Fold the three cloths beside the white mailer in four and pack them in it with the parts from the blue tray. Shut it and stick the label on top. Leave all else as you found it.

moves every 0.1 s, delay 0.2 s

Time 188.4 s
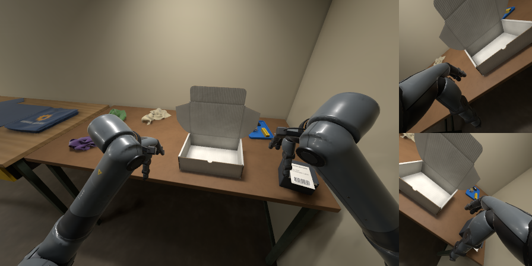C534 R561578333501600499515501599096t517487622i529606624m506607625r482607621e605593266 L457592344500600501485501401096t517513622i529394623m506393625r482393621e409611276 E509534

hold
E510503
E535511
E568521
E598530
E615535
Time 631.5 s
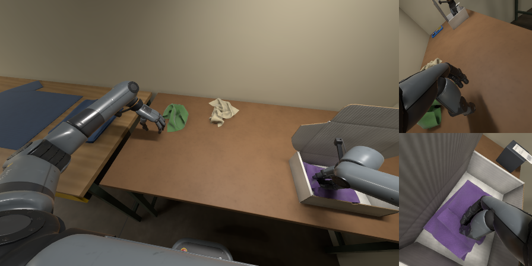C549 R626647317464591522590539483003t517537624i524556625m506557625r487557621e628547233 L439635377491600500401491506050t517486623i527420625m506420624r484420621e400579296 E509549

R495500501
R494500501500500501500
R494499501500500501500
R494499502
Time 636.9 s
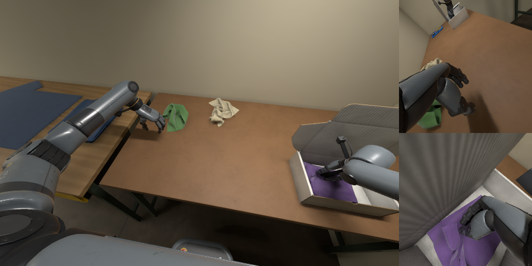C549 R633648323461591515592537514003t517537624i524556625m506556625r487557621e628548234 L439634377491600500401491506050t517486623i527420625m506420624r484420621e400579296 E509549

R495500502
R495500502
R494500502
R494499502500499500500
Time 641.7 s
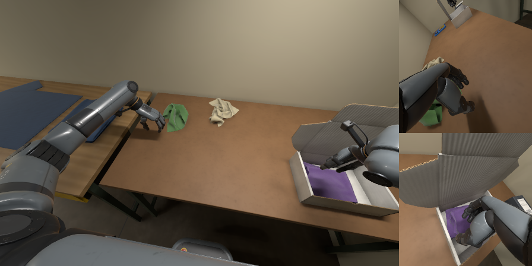C549 R614615314469595501584527548040t517518624i526575625m506575625r485575621e621521221 L439633378492600500400492499042t517481623i526424625m506423624r485424621e399579296 E509549

R494501500499482501500 L503496503501494499500t500502500i500500501
R493501500499482501500 L503496503501494499500t500501500i500499500
R491502500498482501500 L503496503500494499500
R490502501498482501500 L503497503500494499500
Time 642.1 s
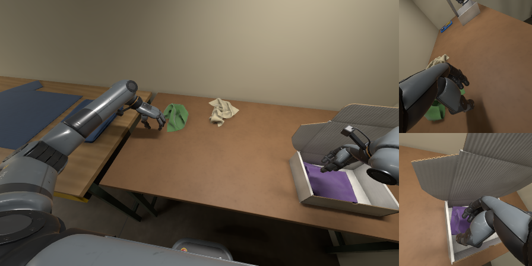C549 R611615313468594490567530568040t517518624i526575625m506575625r485575621e621520220 L441631379494600500401494490039t517480623i526426625m506425624r485424621e398579295 E509549

R490502502498482500500 L503497503500494499500
R490502502498482500500 L503497503500494499500
R489502502499482501500 L503497503500494499500
R488501502499482501500 L503498503500494499500
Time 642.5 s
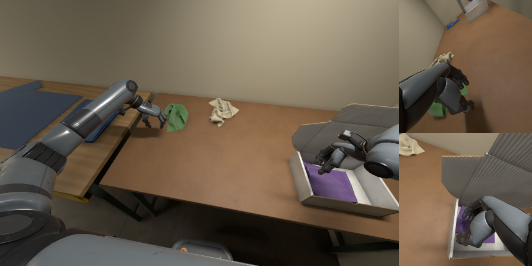C549 R606616314472593478543533584040t517518624i526575625m506575625r485575621e622523222 L442630381496600499402495480040t517481624i526425625m506425624r485424621e398579294 E509549

R486501503501482499500 L503497503501493499500
R484502503503483497500 L504497503501492499500
R480502503505483496500 L504497503501492499500
R476502504505483497500 L504497503500492499500
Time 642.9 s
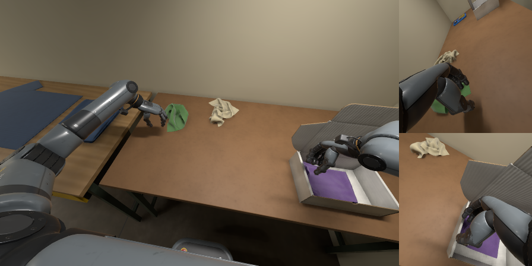C549 R600617315481595474520530593040t517518624i526575625m506575625r485575621e623526224 L444628382497600499405497469040t517481624i526425625m506425624r485424621e397579293 E509549

R473502505505483497500 L504497503500492499500
R472502506505483497500 L504498503501492499500
R470502507505483497500 L505498503501492499500
R468502507505483497500 L505498503500493499500
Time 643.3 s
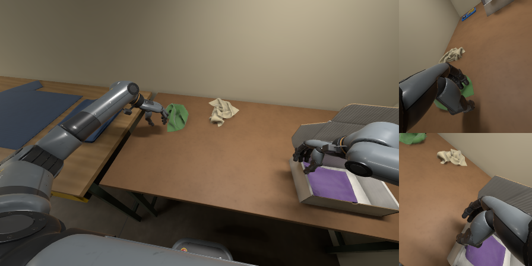C549 R589618317492597477496522597040t517518624i526575625m506575625r485575621e625529226 L446627384499600500409499458040t517481624i526425625m506425624r485424621e396580292 E509549

R467502508505483497500 L505499503500493499500
R467501508505483497500e504518516 L505499503500492500500
R467501509505485497500 L505499503501492500500
R468500509505488497500 L504499503501492499500
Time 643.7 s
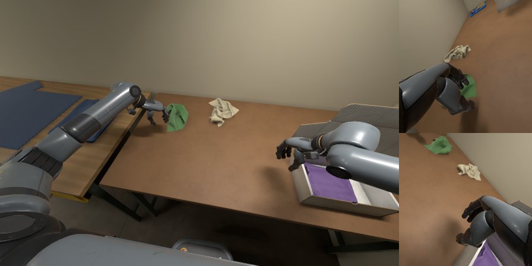C549 R577619320500598483475517595040t517518624i526575625m506575625r485575621e627537232 L448627385500600499414499449040t517481624i526425625m506425624r485424621e396580292 E509549

R469500510506495499500 L504500503501493499500
R469499513507502501500 L504500504501493499500
R469499517507505503500 L505500504501493499500
R469497521507506503500 L505500504501492499500
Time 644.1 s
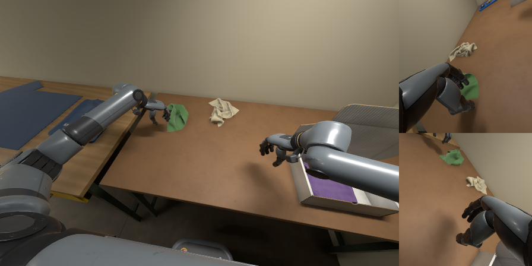C549 R563619326504600491467509594040t517518624i526575625m506575625r485575621e628548240 L450627387501600501420501440040t517481624i526425625m506425624r485424621e396581291 E509549

R468496525508506502500 L505500504501492499500
R468496528508506502500 L504500504501493499500
R467496530507506502500e484531535 L504500504501493500500
R466495532507506502500 L505500504501493499500e501500501
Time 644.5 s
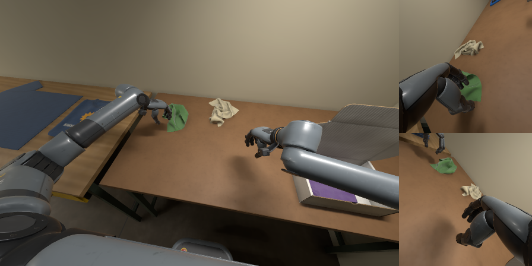C549 R549618336500600502476498597040t517518624i526575625m506575625r485575621e624563252 L452627389502600502427503431040t517481624i526425625m506425624r485424621e396583290 E509549

R466494534508506502500 L505500505501493499500
R467494534508506502500 L504500505501493499500
R473495528506505501500 L504501503500494499500
R480496520504504501500 L503500502500496500500
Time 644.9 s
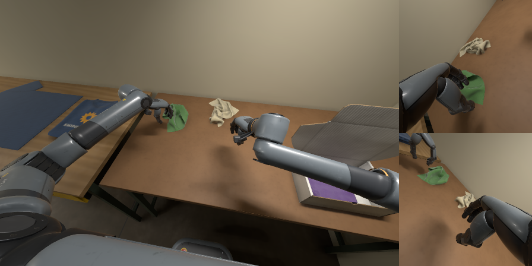C549 R533615353498599514486486598040t517518624i526575625m506575625r485575621e614574268 L454627391503600504436505423040t517481624i526425625m506425624r485424621e397583291 E509549

R490498510503502501500
R497499503 L501499500501499500500
hold
L500500500500500500500
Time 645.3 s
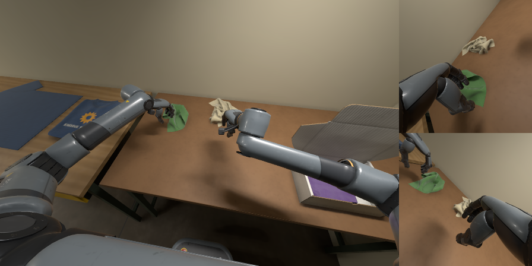C549 R529614357498599517488483598040t517518624i526575625m506575625r485575621e608578273 L455627391503600504439505421040t517481624i526425625m506425624r485424621e398584291 E509549

L499500500
hold
L500501500t500499500i500502500m500502500r500502500
L501505502t500496499m500501500
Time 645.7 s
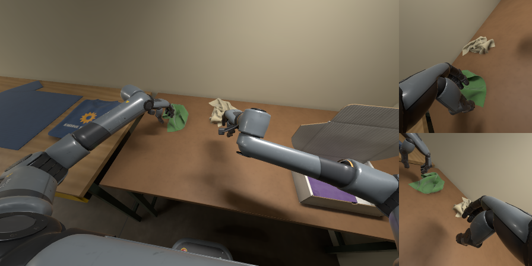C549 R529614357497598517488483598040t517518624i526575625m506575625r485575621e609578273 L454627391503600504438505421040t517481624i526425625m506425624r485425621e398584291 E509549

L503510505499500501500t500499500m500501500
L505517508
L506523511499500501500
L506525512499500501500
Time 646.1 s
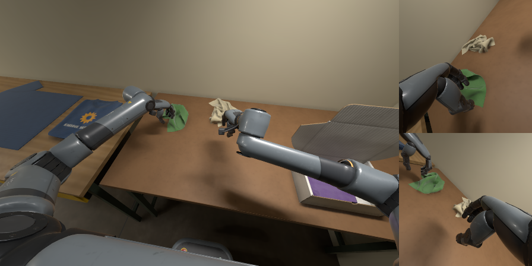C549 R529614357497598517488483598040t517518624i526575625m506575625r485575621e609578273 L456631393503600503438504421037t517480623i526426625m506426624r485426621e401585293 E509549

L506523511499500501500
L504519509499500501500
L503514506499500501500
L502507503
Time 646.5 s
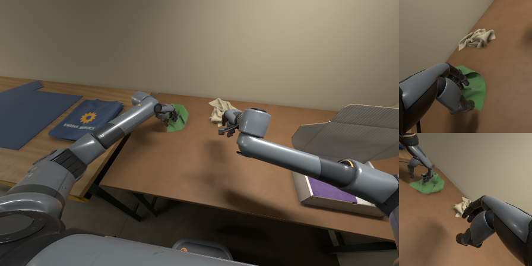C549 R529614357497598517488483598040t517518624i526575625m506575625r485575621e609578273 L458641398501600501438501421037t517480624i526426625m506426624r485426621e408588297 E509549

hold
hold
hold
L500505500
L500510500
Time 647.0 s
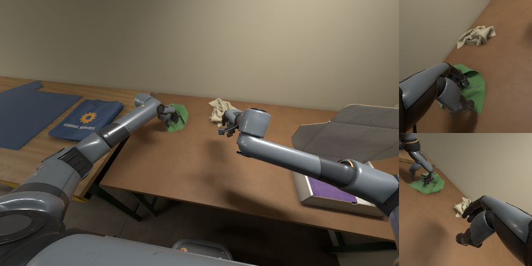C549 R529614357497598517488483598040t517518624i526575625m506575625r485575621e609578273 L458643399501600500438501421037t517480624i526426625m506426624r485426621e409588298 E509549

L500512499
L500511499
L500507499
hold
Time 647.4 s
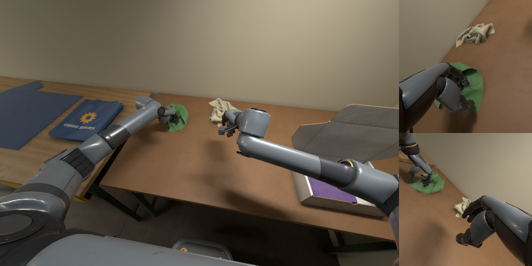C549 R529614357497598517488483598040t517518624i526575625m506575625r485575621e609578273 L458648399501600500438501421037t517480624i526426625m506426624r485426621e410590298 E509549

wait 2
L500501500
L500502500
L500504500
L500504500
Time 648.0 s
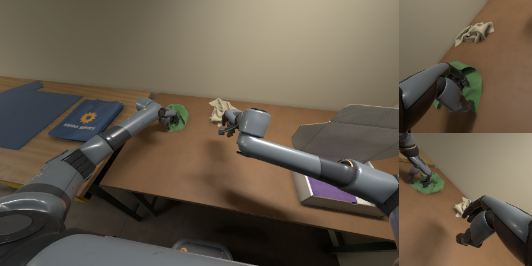C549 R529614357497598517488483598040t517518624i526575625m506575625r485575621e609578273 L458649399501600500438501421037t517480624i526427625m506426624r485426621e411590298 E509549

L500504500
L500504500
L500500500
Lm500500501
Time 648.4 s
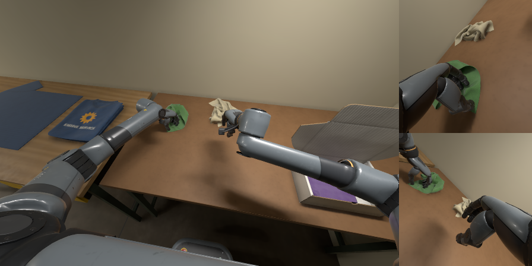C549 R529614357497598517488483598040t517518624i526575625m506575625r485575621e609578274 L458650399501600501438501421037t517480624i526427625m506427624r485426621e411590298 E509549

hold
hold
Lm500499500
hold
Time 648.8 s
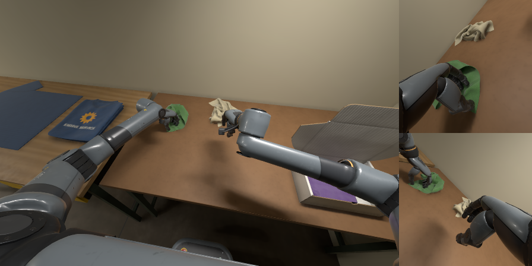C549 R529614357497598517488483598040t517518624i526575625m506575625r485575621e609578273 L458650399501600500438501421037t517480624i526427625m506427625r485426621e411590298 E509549

Lt500498500i500502500m500502500r500502500
L500501500t500495500i500505500m500505500r500505500
L500502500
Lt500495500i499505500m500505500r500505500
L500503499t500495500i499505500m500505500r500505500
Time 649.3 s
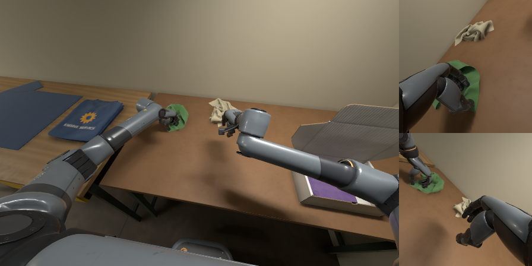C549 R529614357497598517488483598040t517518624i526575625m506575625r485575621e609578273 L458650399501600501438501421029t517476624i526431625m506431625r485431621e411590298 E509549

Li499505500m500505500r500505500
Lt500496500i499506500m500505500r500505500
L500504500t500495500i499506500m500505500r500505500
Lt500495500i499506500m500505500r500505500
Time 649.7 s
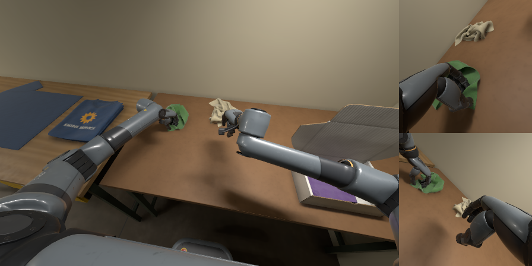C549 R529614357497598517488483598040t517518624i526575625m506575625r485575621e609578274 L458650399501600501438501421020t517473624i525436625m506437625r486436621e411590298 E509549

Lt500495500i499506500m500505500r500505500
Lt500495500i499507500m500505500r500505500
Lt500495500i499507500m500505500r500505500
Lt500494500i499508499m500505500r500506500
